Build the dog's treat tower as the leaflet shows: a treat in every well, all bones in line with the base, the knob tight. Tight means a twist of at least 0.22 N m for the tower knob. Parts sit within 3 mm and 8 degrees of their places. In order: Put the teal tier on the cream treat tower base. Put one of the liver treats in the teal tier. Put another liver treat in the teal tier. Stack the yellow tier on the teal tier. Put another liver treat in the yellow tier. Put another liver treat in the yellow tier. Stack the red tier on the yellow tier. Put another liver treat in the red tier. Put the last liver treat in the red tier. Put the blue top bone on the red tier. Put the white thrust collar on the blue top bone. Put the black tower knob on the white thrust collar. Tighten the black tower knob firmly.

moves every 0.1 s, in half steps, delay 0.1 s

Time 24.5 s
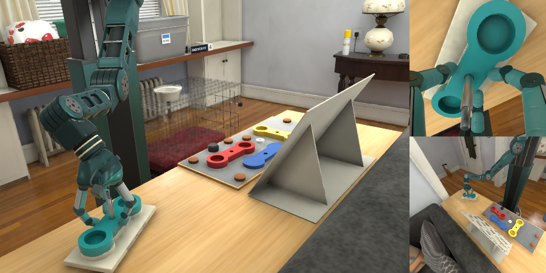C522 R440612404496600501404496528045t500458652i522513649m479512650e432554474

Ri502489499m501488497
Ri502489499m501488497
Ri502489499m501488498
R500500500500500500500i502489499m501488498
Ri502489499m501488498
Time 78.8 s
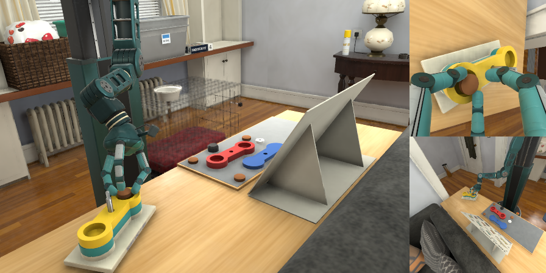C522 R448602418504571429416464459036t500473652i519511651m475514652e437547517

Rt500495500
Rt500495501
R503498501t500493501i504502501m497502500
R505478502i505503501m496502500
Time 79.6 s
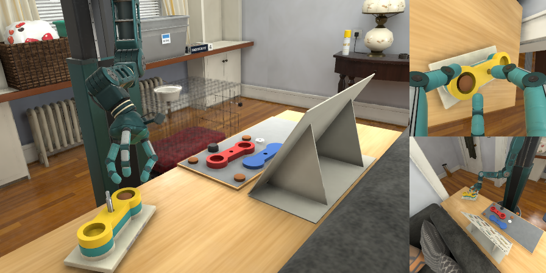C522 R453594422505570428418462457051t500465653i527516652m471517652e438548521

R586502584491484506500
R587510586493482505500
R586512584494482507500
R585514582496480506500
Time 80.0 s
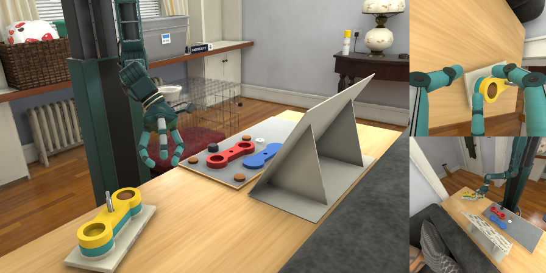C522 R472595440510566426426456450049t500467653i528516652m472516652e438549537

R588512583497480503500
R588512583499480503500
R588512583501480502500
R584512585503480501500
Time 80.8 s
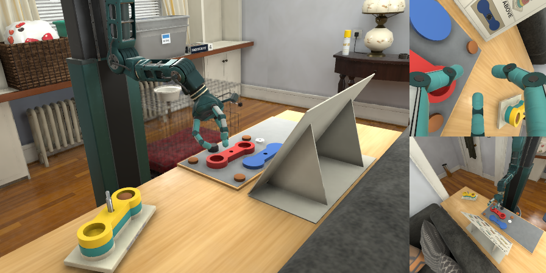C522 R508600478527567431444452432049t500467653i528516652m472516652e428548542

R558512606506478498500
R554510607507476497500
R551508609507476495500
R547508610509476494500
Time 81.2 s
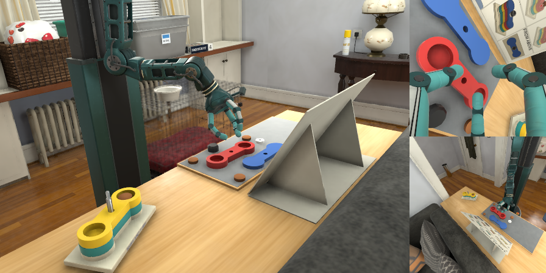C522 R520602500539569438455455422049t500467653i528516652m472516652e426548538

R542508608510478494500
R533512599510480494500
R526516585509482494500
R517522558507488495500
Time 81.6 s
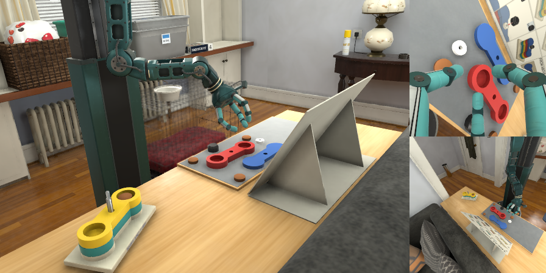C522 R529604523550570449466462414049t500467653i528516652m472516652e428548534

R509522533506492498500
R503514514
R502504504
hold
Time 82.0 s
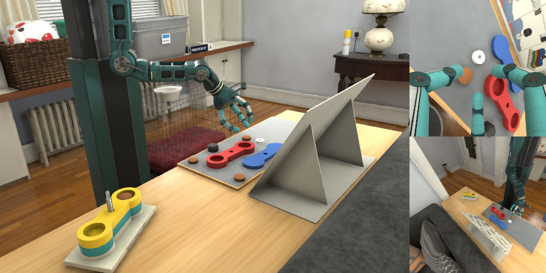C522 R530608529554570453469464412049t500467653i528516652m472516652e430548533

hold
R510514492
R517528484
R518532486
R510528492
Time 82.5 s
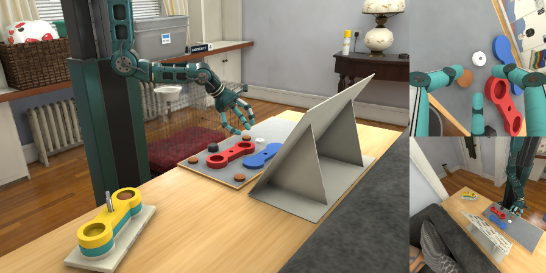C522 R532611528554570453469465412049t500467653i528516652m472516652e432549533

R505524496
R499520498t500503500i498499500m501499501
R500512500t500502499i498499499m502499500
R498508501t500505498i493496498m506496498
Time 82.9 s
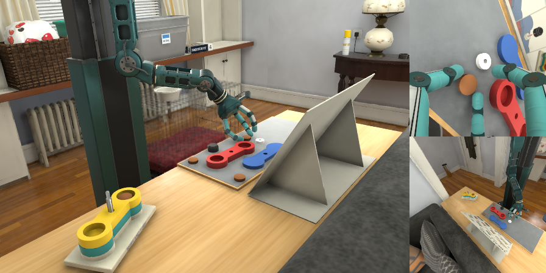C522 R534616527554570453469465412048t500468652i528516652m472516652e435549534

Rt500508497i489494496m511494496
Rt500508498i490494496
R500502500i493496498m507496498
R500502500t500506499m507496498
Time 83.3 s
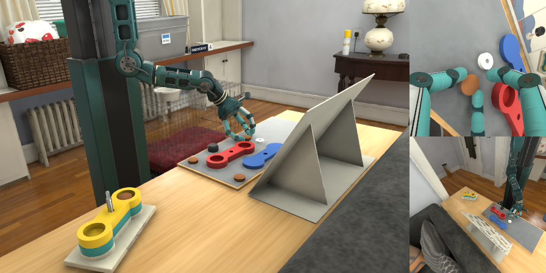C522 R534617527554570453469465412032t500474650i518510649m478513651e435549534

Ri498499500m508495498
Rt500506499i498499500
Rt500506499i498499500m509495497
hold
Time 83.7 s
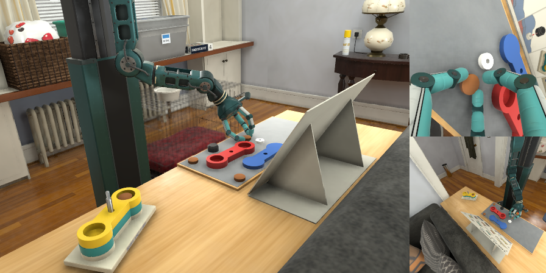C522 R534617527554570453469465412028t500475651i514508648m478513651e435549534

hold
hold
R500474496
R497448488500502500500
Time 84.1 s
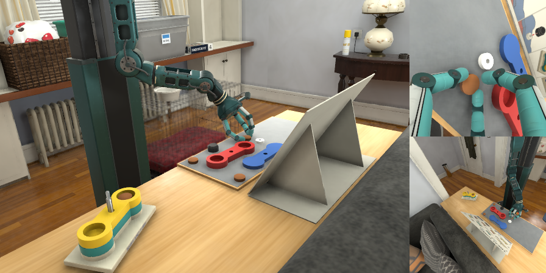C522 R534616527554570454470465412027t500475652i513508648m478513651e435549534

R487436458500510500500t500504498i503502501m505497498
R474440424501516502500t500505498i502501501m506497498
R462452401501522502500t500506497i501500500m507496497
R454466391499524503500t500508497i498499499m508495496
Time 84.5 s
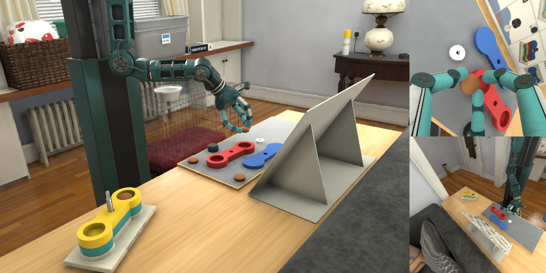C522 R530604515549571450463465414029t500475652i515509649m478513651e430548534

R446476388499526503500
R442478388500526500500t500507498
R438480389500528500500m508495497
R437480392497528499500
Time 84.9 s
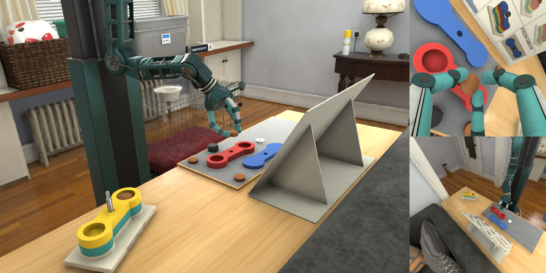C522 R517598492539572443448466421027t500475652i513508648m478513651e426548539

R437478392496526500500
R436478390496526500500
R436476390497526499500
R435476393497524499500
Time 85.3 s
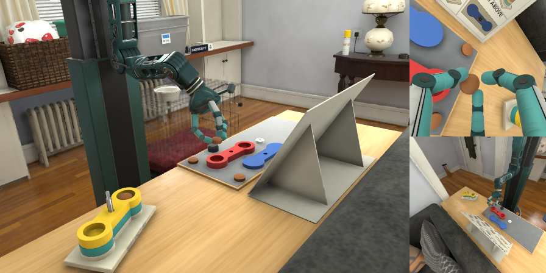C522 R503594469529571436434466433027t500475652i513508648m478513651e430548543

R435472393496522500500
R433472393496522502500
R431470394499520503500
R432468396499518503500
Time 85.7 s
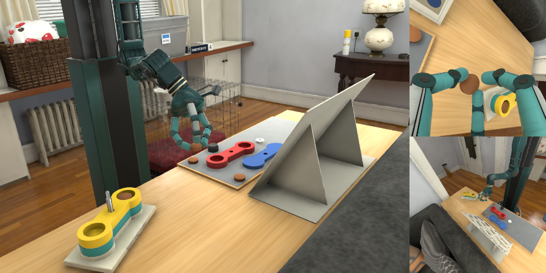C522 R489588447519570431425465444027t500475652i513508648m478513651e437549538

R431466394500518504500
R430470397502518504500
R426474398501516502500
R426482398501516502500t500504498i503502501m505498498
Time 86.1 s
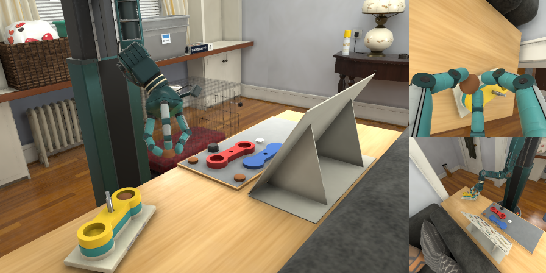C522 R473581424509571430419464454027t500475652i513507648m478513651e441548522

R426494398503518501500t500503499i504502502m504498499
R426506398502520499500t500504498i503501501m505498498
R426526403499522498500t500506498i499500500m507497498
R426542409497524499500i498499499m508496497
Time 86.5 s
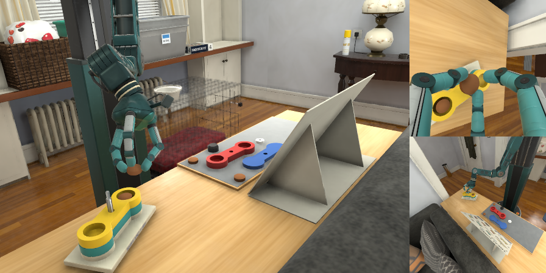C522 R457581403500571430413465464030t500475652i516509649m478513652e440544504

R431558425497522499500t500507498i497498499m509495497
R437568441497520499500t500507497
R455566464498516501500t500508497i497498499m510495496
R471556482499512503500
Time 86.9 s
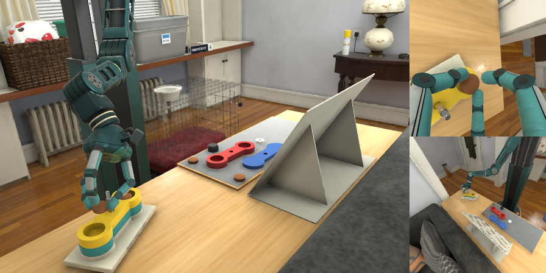C522 R442594388490571430409466478027t500475651i513508648m478513652e436537491

R484542493
R494530500
R498514501498502501500t500507498i502501501m508496497
Rt500504499i505503502m505498499
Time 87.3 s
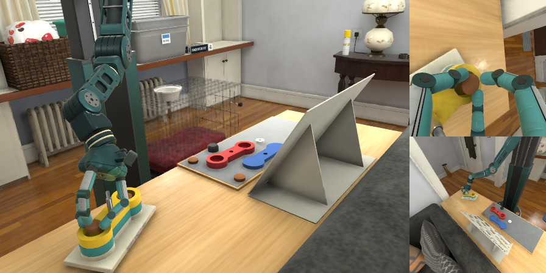C522 R439602386486570430408464482026t500476651i511507648m478513652e435534486

R501502502500500500500t500503499i506503502m504499499
Ri504502502m504499499
Rm505498499
Rm505498499
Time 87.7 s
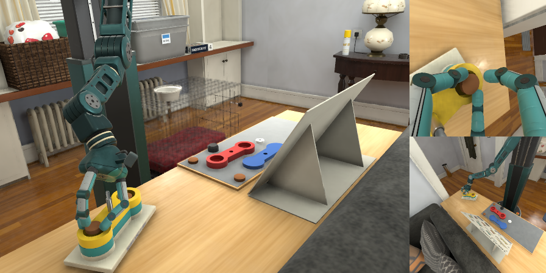C522 R439602386486570430408464483031t500475652i517510650m477513652e435534486

R501498502
Rt500503499m504499499
R501500502t500501500m501500500
Rt500499500m499500500
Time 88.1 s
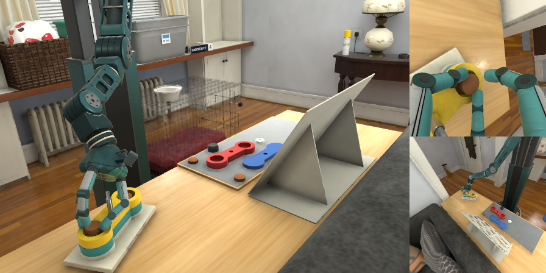C522 R439602387486570430408464483031t500475652i517510651m477513653e435534487

Rt500499500i501501500
Rt500498500i502501500m499501500
Rt500497500i503502500m498501500
Rt500496500i504502500m496502500
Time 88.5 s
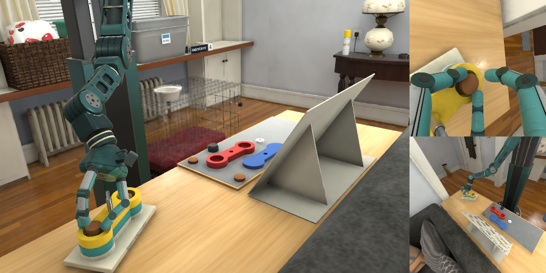C522 R439602387486570430408464483034t500473652i518511651m476514653e435535487

Rt500496500m496502499
hold
Rt500497500m497502500
R501498502t500494500i505503500m495503500
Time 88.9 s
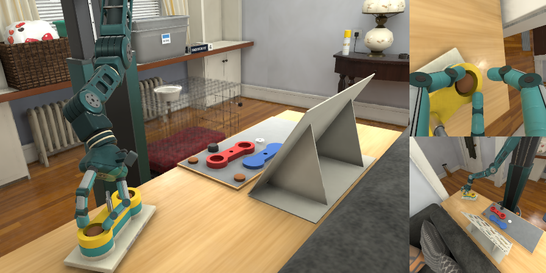C522 R439602387486570430408464483041t500470652i522512651m473516652e435535487

R503474501t500487500i511506501m490506500
R510446503499496503500t500480501i515509502m484509500
R528426521499488509500t500485500i515509501m488507500
R550424549498478516500t500494500m494503500
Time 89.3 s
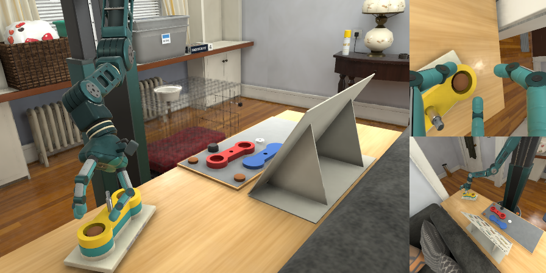C522 R441594387487570429409463481070t500454652i533519652m461523652e436536489

R566440577497474519500i506503500
R574464597496472517500
R576490607494474513500
R576508607495474509500
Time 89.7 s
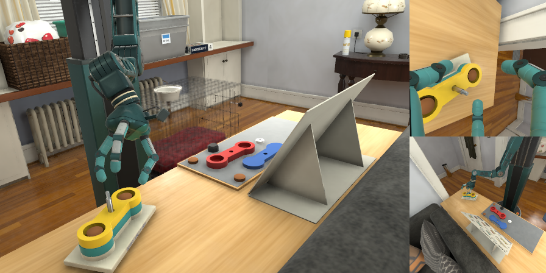C522 R455583404492567426420452465080t500451652i541524652m458524652e440543504

R575522606498476505500
R573528606501476502500
R571530605503478501500
R570528608504476500500
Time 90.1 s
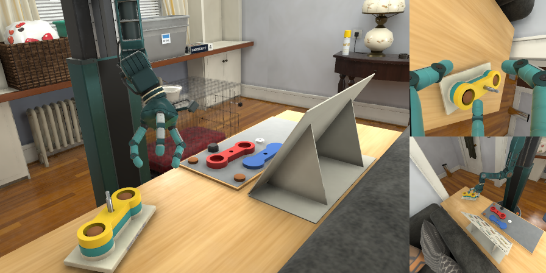C522 R471588427503566425428449453080t500451652i541524652m458524652e441548524

R568524609508474503500
R568522609514474507500
R568524609522474511500
R569528606528476510500
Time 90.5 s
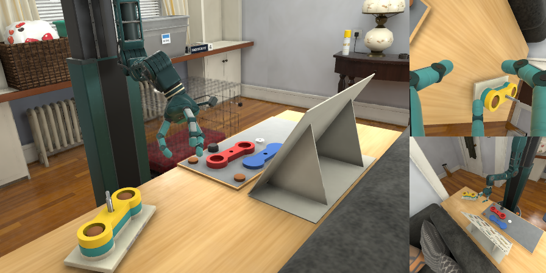C522 R486593451513571431441450437080t500451652i541524652m458524652e438549536

R569536601537478511500
R570542599546480514500
R572540598554480517500
R569536597558482520500
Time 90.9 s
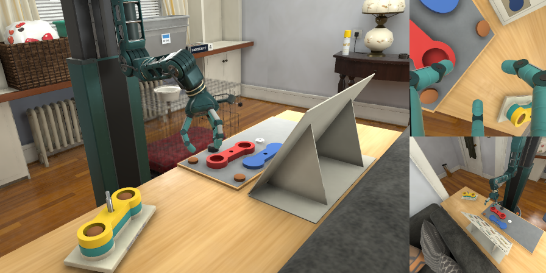C522 R501601473514589456456466417080t500451652i541524652m458524652e439549534

R559528588556484521500
R550520577549486521500
R535518555536490515500
R521518535525494509500
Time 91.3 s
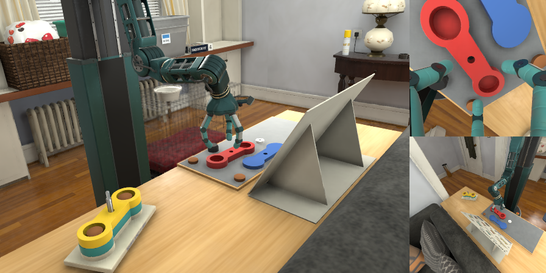C522 R513607492503600492469493405080t500451652i541524652m458524652e452547523

R509512516
R502504506505498502500
hold
R499498498500500500500
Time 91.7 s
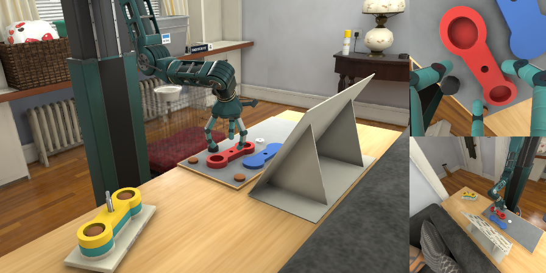C522 R514610496499600500471500404080t500451652i541524652m458524652e457546519

hold
R500500500
R500504500
R500516500
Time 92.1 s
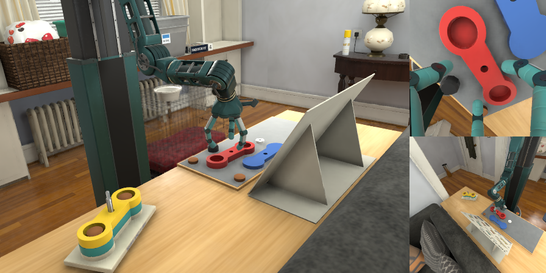C522 R514610496500600500471500404080t500451652i541524652m458524652e457546519

R501530497
R501532497
R500528500
R500522500
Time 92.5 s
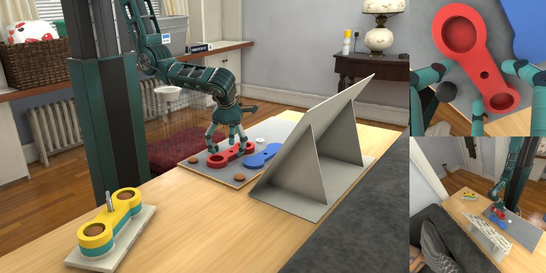C522 R514615495500600500471500404080t500451652i541524652m458524652e458545519

R500518500
hold
hold
R500500500
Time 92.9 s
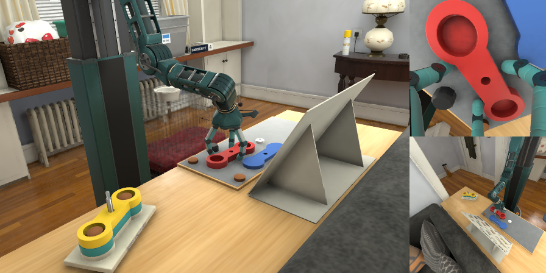C522 R514618495500600500471500404080t500451652i541524652m458524652e459545518

Rt500505500i495497500m505497500
Rt500511500i490494500m510494500
Rt500512500i490494500m510494500
Rt500511500i490494500m510494500
Rt500508500i503502500m510494500
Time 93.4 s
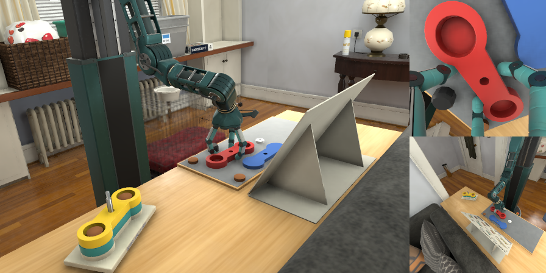C522 R514618495500600500471500404063t500461652i534520652m465520652e459545518

Rt500497500m510494500
Rm511494500
Rt500506499i489494498m505497498
Rt500516496i480489495m511494494
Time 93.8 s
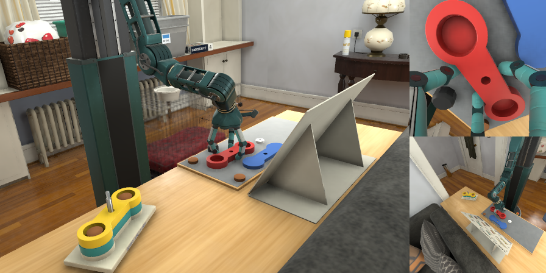C522 R514618495500600500471500404058t500462652i538522653m474515653e459545518

Rt500520494i474485491m516491490
hold
Rm515492493
hold
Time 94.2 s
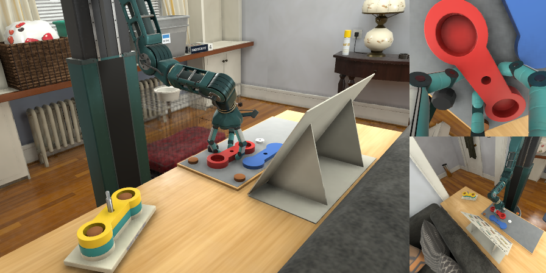C522 R514618495500600500471500404047t500472650i536521652m477513650e459545518

hold
R501474497500502500500
R499448492500506500500
R486436471497524499500
R469438450497544497500
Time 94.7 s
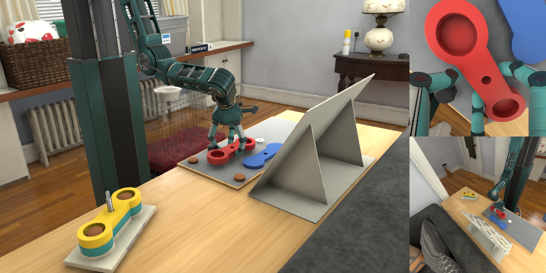C522 R514613494500600500469500405047t500472650i536521653m477513650e458545519

R460448432497556497500
R455462426497562499500
R454472424497564499500
R451476423497564499500
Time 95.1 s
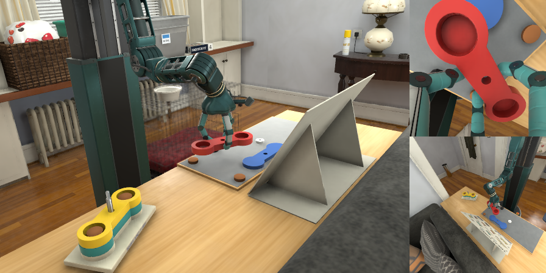C522 R506602481501600497436499423047t500472650i536521653m477513650e451547519

R449474417498564501500
R447470411498564501500
R446466405498564501500
R443466402499564503500
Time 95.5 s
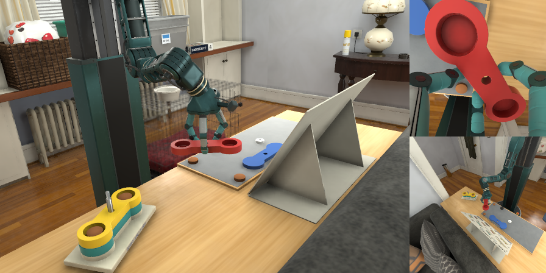C522 R495596464500600497408499462047t500472650i536521653m477513650e448547517

R442464400501564502500
R443464402501564502500
R444466404498564501500
R445468406496564502500
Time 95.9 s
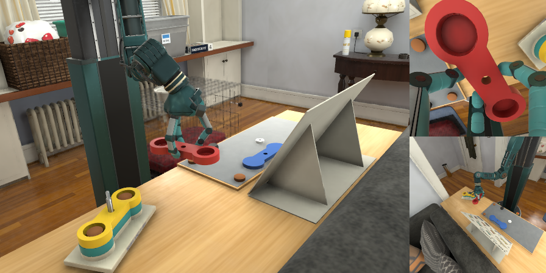C522 R483589443498600498400498509047t500472650i536521653m477513650e447544507

R446470410496564502500
R448470413498564501500
R447472416498564501500
R447470418499564503500
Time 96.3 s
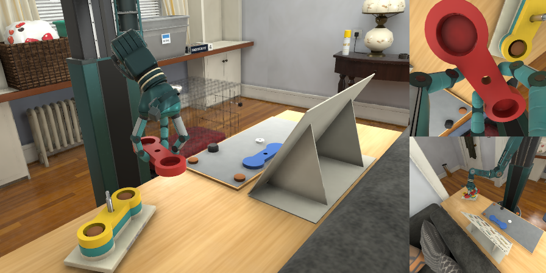C522 R471583423497600499416498554047t500472650i536521653m477513650e446540497

R448470420501564502500
R449470421501562502500
R454474430499556503500
R462478442498548501500
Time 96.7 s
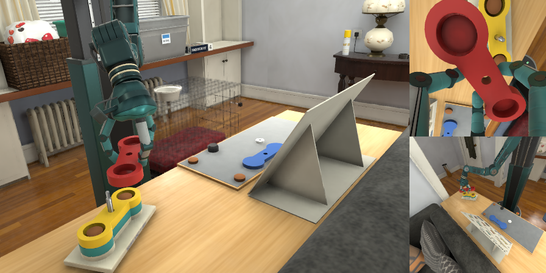C522 R459576406497600502450497586047t500472650i536521653m477513650e445533484

R473490459498534501500
R483502474496522502500
R493506488
hold
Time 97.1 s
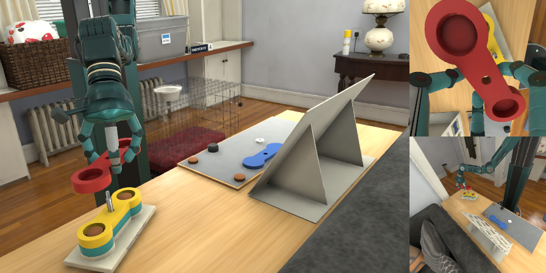C522 R453574396497600502475498597047t500472650i536521653m477513650e444527478

hold
hold
R492514512
R483530522
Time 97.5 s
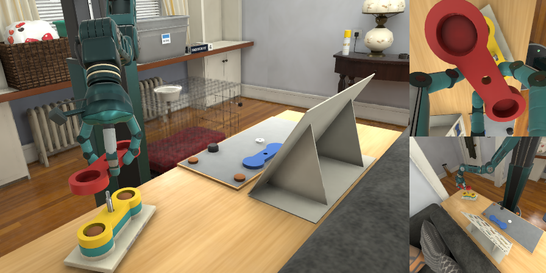C522 R453575396496600501476498597047t500472650i536521653m477513650e444527477

R478540526
R481540523
R486542519
R489546515501502502500
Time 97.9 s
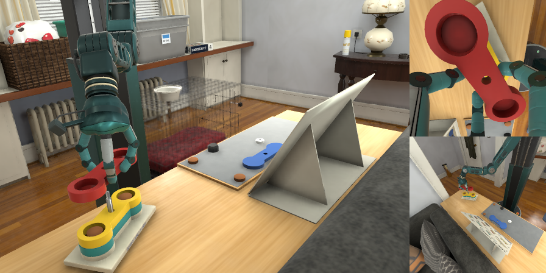C522 R449582401496600501476498597047t500472650i536521653m477513650e442532483

R493548509
R497546503500500500500
R499536503
R501526502
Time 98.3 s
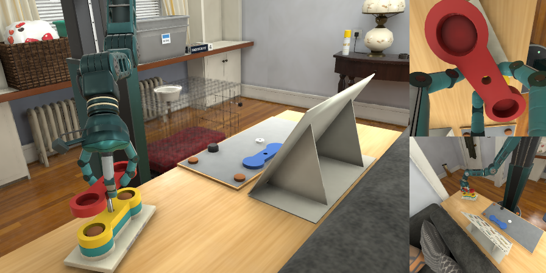C522 R447592403496600501476498597047t500472650i536521653m477513650e442533485

R500518500
R500516500
hold
hold
